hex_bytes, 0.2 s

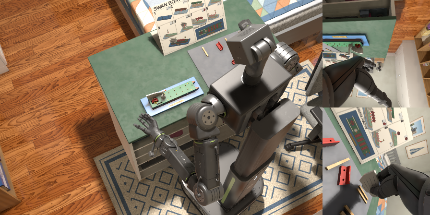R 425 1779 1368, 28 91 31, -51 -13 85, 2, tips 12 31 104, 20 45 106, 6 46 105, -8 33 50, -18 34 45. L -155 1637 741, -84 -28 46, -13 -72 -68, 81, tips 13 10 103, 18 -89 104, 3 -90 105, -11 -90 102, -24 -88 86. Base. Camera 1866, -2 90 44, 100 3 0

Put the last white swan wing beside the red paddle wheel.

96279F6C0649875787FE78008008008008008008008008008008007F47FF8037F38038057FC800800800000800800800800800800800800800800800800800800800800800800
